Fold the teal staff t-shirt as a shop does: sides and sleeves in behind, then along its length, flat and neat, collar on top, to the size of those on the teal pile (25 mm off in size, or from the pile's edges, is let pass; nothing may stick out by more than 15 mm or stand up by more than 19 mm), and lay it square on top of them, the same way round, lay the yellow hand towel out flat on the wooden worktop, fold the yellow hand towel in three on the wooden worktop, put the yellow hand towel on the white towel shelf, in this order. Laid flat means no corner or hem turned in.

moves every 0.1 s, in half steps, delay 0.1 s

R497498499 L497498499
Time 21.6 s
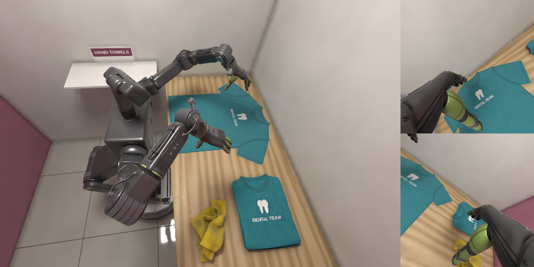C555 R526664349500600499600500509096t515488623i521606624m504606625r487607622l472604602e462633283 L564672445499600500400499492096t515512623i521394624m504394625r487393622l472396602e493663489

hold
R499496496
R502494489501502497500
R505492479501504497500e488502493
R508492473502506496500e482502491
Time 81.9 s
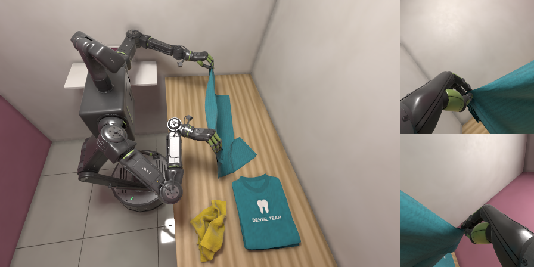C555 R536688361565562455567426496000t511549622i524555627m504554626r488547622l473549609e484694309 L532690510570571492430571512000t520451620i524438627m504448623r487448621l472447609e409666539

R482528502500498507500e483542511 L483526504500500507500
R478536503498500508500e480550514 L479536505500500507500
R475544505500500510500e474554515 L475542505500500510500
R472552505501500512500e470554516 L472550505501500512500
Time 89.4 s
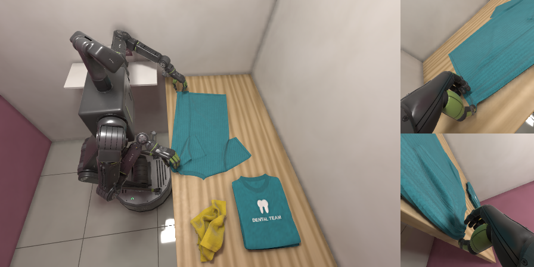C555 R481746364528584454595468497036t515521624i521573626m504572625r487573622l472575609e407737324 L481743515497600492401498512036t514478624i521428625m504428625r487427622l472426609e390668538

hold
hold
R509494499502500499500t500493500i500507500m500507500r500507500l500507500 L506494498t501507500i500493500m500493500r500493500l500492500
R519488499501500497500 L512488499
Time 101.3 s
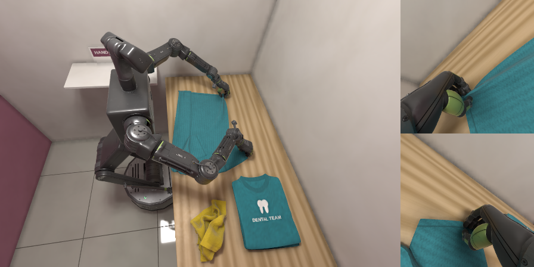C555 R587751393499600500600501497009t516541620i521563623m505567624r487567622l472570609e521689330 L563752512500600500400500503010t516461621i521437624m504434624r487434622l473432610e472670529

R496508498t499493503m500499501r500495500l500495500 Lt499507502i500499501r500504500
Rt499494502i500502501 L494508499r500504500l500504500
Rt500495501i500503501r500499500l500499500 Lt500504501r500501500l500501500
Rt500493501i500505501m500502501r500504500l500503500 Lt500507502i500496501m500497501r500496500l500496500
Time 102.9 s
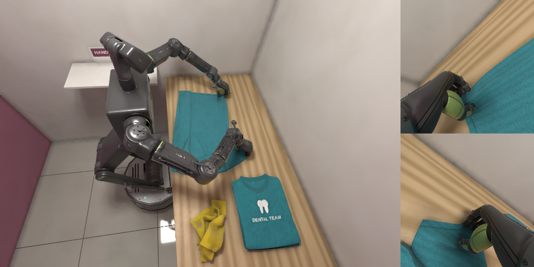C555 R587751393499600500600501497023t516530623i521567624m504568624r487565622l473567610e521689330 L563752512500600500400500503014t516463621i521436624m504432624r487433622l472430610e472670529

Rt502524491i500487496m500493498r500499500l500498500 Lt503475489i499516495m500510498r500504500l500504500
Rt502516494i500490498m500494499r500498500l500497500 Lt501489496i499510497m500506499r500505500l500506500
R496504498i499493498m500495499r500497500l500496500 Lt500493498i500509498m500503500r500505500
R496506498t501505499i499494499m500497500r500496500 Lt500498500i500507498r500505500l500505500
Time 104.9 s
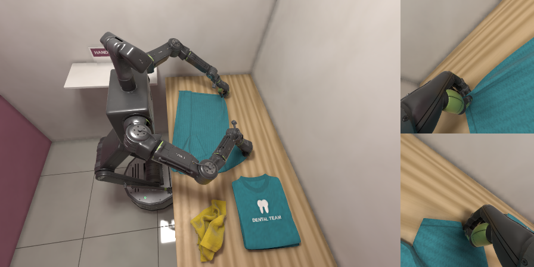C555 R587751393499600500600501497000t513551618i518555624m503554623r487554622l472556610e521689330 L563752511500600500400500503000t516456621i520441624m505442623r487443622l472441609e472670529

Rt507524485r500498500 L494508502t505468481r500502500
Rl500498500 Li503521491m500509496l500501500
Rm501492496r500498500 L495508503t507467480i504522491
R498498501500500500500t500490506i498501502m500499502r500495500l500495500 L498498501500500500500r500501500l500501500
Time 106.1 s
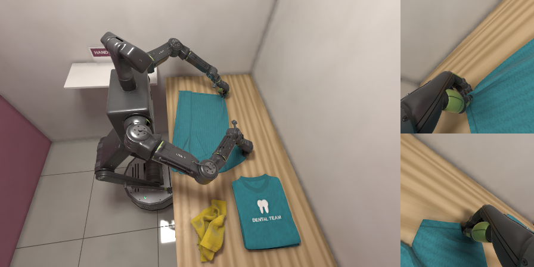C555 R587750393499600500600501497000t513550622i522551626m502550626r487547622l472549610e521689330 L563752512500600500400500503000t517454621i527444624m504443624r487446622l472444609e472670529

Rt508539476 Lt504468480i493520491
Ri496474486
Li494520491l500501500
Li497522490
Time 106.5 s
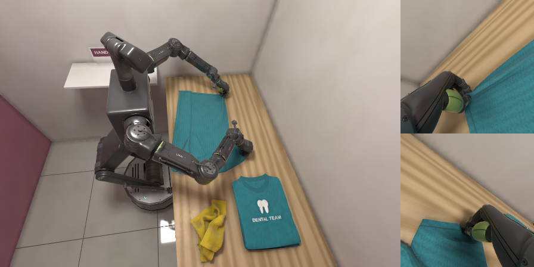C555 R587750393499600500600501497000t513553622i522548625m503549626r487547622l472549610e521689330 L563752511500600500400500503000t513452620i521442625m503443625r487447622l473445609e472670529

Lt508469481r500501500
hold
Li498523489
Lt508469480m501513494
hold
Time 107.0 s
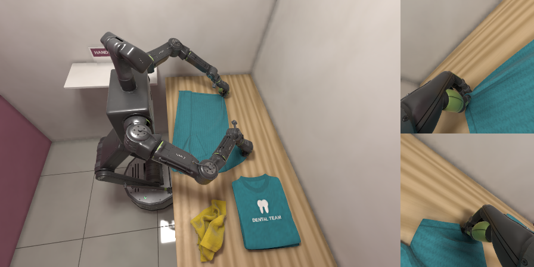C555 R587750393499600500600501497000t513553622i522548625m503549626r487547622l472549610e521689330 L563752511500600500400500503000t514452621i524443625m503442625r487448622l473446609e472670529

hold
Lm502513494
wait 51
Rt506527484i497481490m502490494r500502500l500502500
R497502499t503505496i499497497m501501497r500508500l499508501
Rt502484502i499510500m500511501r500513500l499515501
Rt501480502i500513501m500513501r500510500l500512500
R499500498i500513500m500511500r500508500l501506499
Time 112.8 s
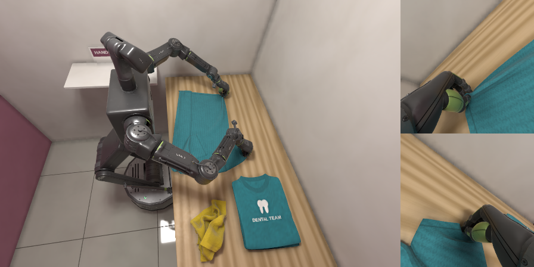C555 R587751393499600500600501497000t513552620i522552624m503554625r487556622l471559610e521689330 L563752511500600500400500503000t514452621i524443625m503442625r487448622l473446609e472670529

Ri499513501m501510500l501502499
Ri498509500m501506500
Rt501493501i498510501m501508501r500504500l500505500
Rt501488500i499512500m500511500r500507500l500508500
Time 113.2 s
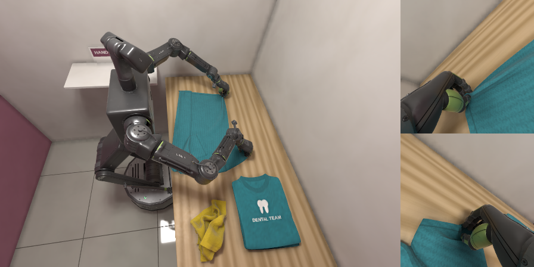C555 R587750393499600500600501497015t515534624i520564624m504564625r487562622l472563609e521689330 L563752511500600500400500503000t514452621i524443625m503442625r487448622l473446609e472670529

Rt501487500i500511500m500510500
Rt500488500m500507500
Rt500486500i500510500m500509500r500507500l500507500
Rt500486500i500510500m500510500r500508500l500507500
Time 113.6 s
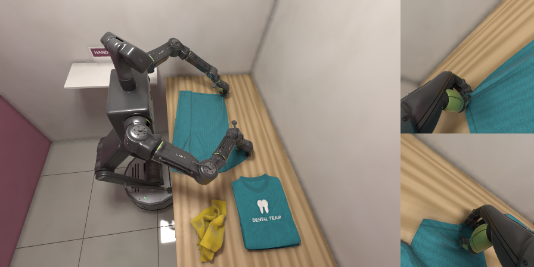C555 R587750393499600500600501497036t516523624i520574624m505573624r487568622l472571609e521689330 L563752511500600500400500503000t514452621i524443625m503442625r487448622l473446609e472670529

Rt500485500i501512500m500511500r500509500l500508500
Rt500483500i501514500m500513500r500510500l500510500
Rt500486499i501506500m500511500
Rt500494500i500499501r500503500l500504500
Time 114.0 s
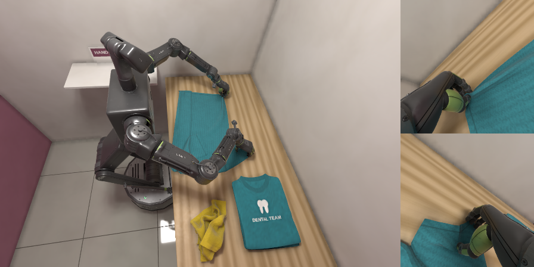C555 R587751393499600500600501497065t516507624i521589624m505585624r487580622l472582610e521689330 L563752511500600500400500503000t514452621i524443625m503442625r487448622l473446609e472670529

Rt500513500i500490501m500498501r500498500l501497500
Rt501531498i500483500m500490501
Rt502545490i500478497m500485499
Rt503541487i500479496m500486498r500498500l500498500
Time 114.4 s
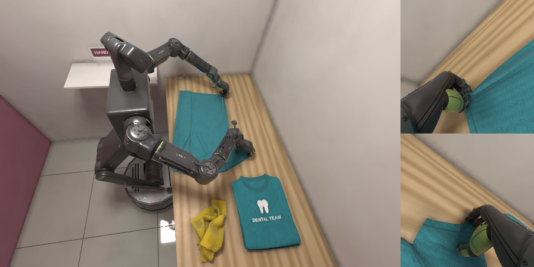C555 R587750393499600500600501497032t517530622i521573624m505580624r487580622l473581610e521689330 L563752511500600500400500503000t514452621i524443625m503442625r487448622l473446609e472670529

Rt502523492m500487498r500492500l500493500
Rt500502501i500495500m500491500r500489500l500489500
Rt498490506i500500501m500495501r500489500l500490500
Rt498487507i500501502m500498502r500492500l500492500
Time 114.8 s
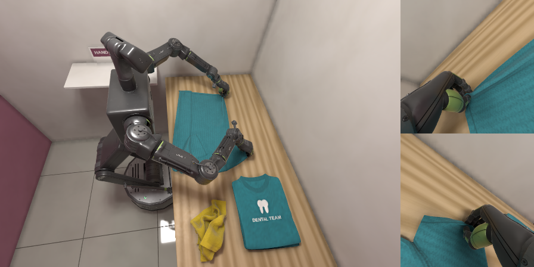C555 R587751393499600500600501497003t518548616i521563623m505568623r487571622l473573610e521689330 L563752511500600500400500503000t514452621i524443625m503442625r487448622l473446609e472670529

Rt498488505r500494500l500494500
Rt499492503
Rm500499501r500496500l500496500
Rt500497501i500501500
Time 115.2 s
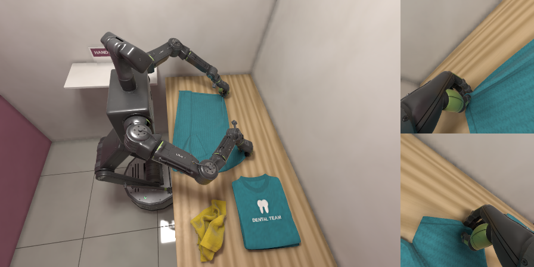C555 R587751393499600500600501497016t515535622i521565625m505567624r487564622l473566610e521689330 L563752511500600500400500503000t514452621i524443625m503442625r487448622l473446609e472670529

Rt500497501
Rt500497501
hold
Rt500498501
R497502499501500497500
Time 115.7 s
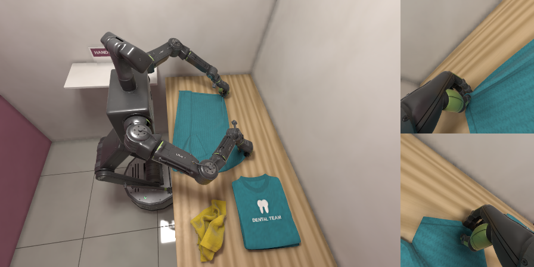C555 R587750393499600500600501497019t515532624i521565625m505566625r487562622l473564610e521689330 L563752511500600500400500503000t514452621i524443625m503442625r487448622l473446609e472670529

R497504499499500496500
R496504498499500496500r500499500
R496506498501500494500l500499500
hold
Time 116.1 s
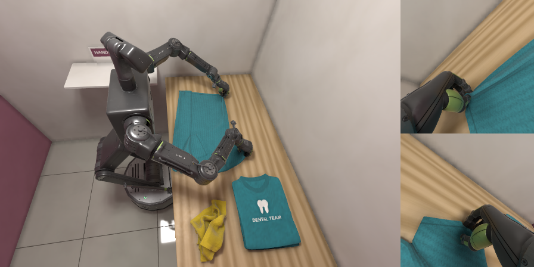C555 R587750393504600500600496497019t515532624i521565625m505566625r487561622l473563610e520689329 L563751511500600500400500503000t514452621i524443625m503442625r487448622l473446609e472670529

hold
hold
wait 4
R496496498
R494492499498500501500
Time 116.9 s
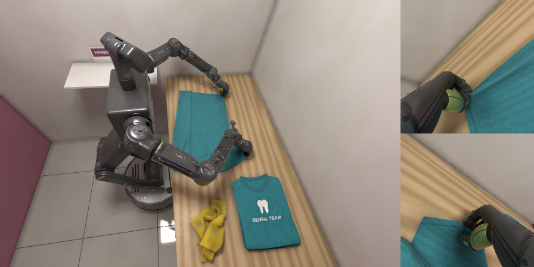C555 R587750393503600500600497497019t515532624i521565625m505566625r487561622l473563610e520689329 L563752511500600500400500503000t514452621i524443625m503442625r487448622l473446609e472670529

R493492500499500503500
R490492500
R489494498
R487496499
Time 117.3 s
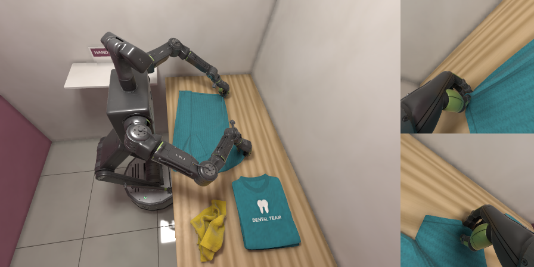C555 R585749393502600500600498497020t515531624i521565625m505566625r487561622l473563610e520689328 L563752511500600500400500503000t514452621i524443625m503442625r487448622l473446609e472670529

R484500499
R484500499
R490500500
hold
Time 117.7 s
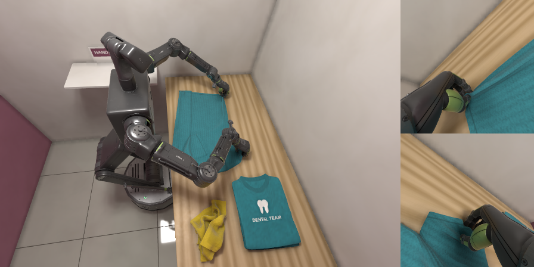C555 R582749393502600500600498497020t515531624i521565625m505566625r487561622l473563610e520689327 L563751511500600500400500503000t514452621i524443625m503442625r487448622l473446609e472670529

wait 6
R498500501
R498504501
R499506498
R499506498
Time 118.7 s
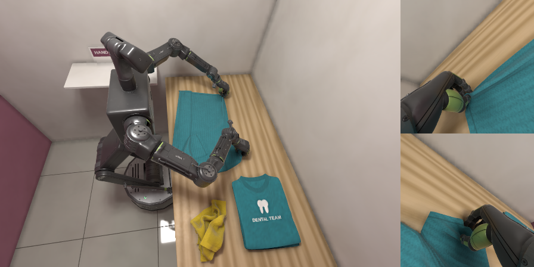C555 R583750393502600500600498497020t515531624i521565625m505566625r487561622l473563610e520690327 L563752511500600500400500503000t514452621i524443625m503442625r487448622l473446609e472670529

R499506498
R498508497
hold
R498508497
hold
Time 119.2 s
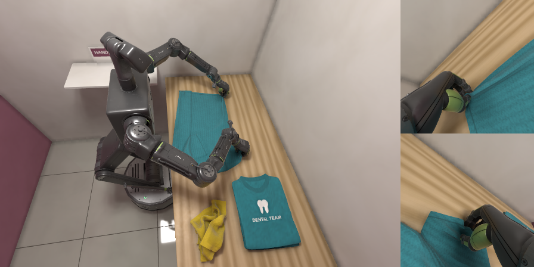C555 R583750393502600500600498497020t515531624i521565625m505566625r487561622l473563610e520690327 L563751511500600500400500503000t514452621i524443625m503442625r487448622l473446609e472670529

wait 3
R502494499t500498500i500502501m499502500r500502500l500502500
R503486498t500490501i500509501m499509501r500511500l499511501
R504474499t500482501i500516501m500516501r500516500l500517501
R504466499t500481500i500516500m500516500r500520500l499518500
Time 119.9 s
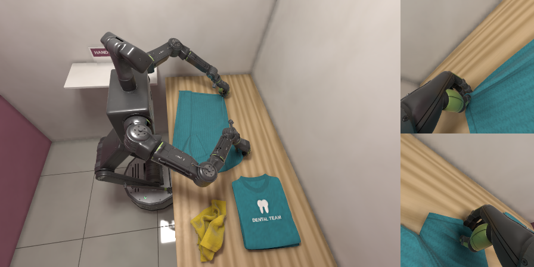C555 R584747393502600500600498497043t515519625i521577626m504577626r487573622l472576611e520689327 L563752511500600500400500503000t514452621i524443625m503442625r487448622l473446609e472670529

R503466501r500515499l501515498
R501474497
R499484498l501504499
Rr500501500
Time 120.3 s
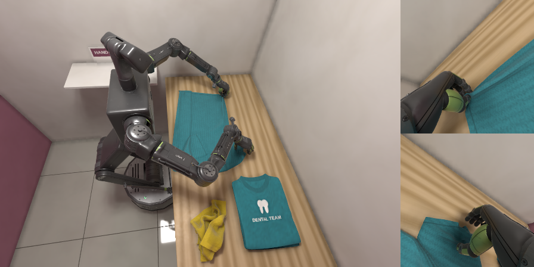C555 R584743393502600500600498497059t515510624i521584626m504584625r487585621l473587609e520687327 L563751511500600500400500503000t514452621i524443625m503442625r487448622l473446609e472670529

hold
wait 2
R489504498t500501500i500499500m500499500r500499500l500499500
R478510496
R478514496
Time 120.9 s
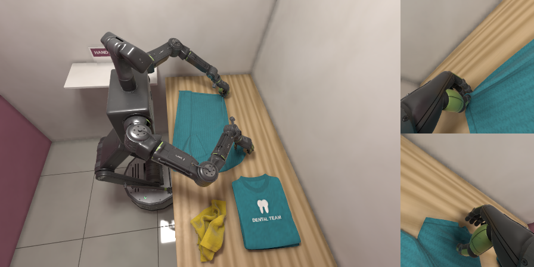C555 R583743393502600500600498497059t515510624i521584626m504584625r487585621l473586609e520687326 L563752511500600500400500503000t514452621i524443625m503442625r487448622l473446609e472670529

R483516497
R489520498
R493520497
R496512498
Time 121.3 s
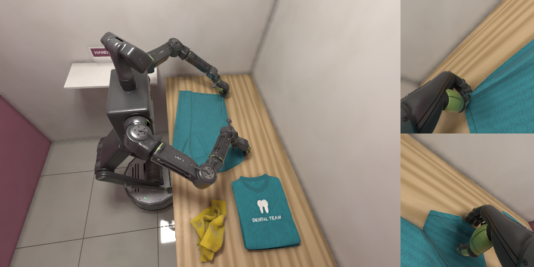C555 R580747393502600500600498497058t515510624i521583626m504583625r487584621l473586609e519690325 L563752511500600500400500503000t514452621i524443625m503442625r487448622l473446609e472670529

R497504499
hold
hold
hold
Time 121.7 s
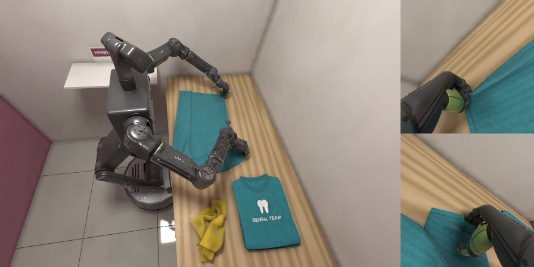C555 R579749393502600500600498497058t515510624i521583626m504583625r487584621l473586609e519690325 L563751511500600500400500503000t514452621i524443625m503442625r487448622l473446609e472670529

R500500500
R500504500
R499506498
R499506498
R499506498
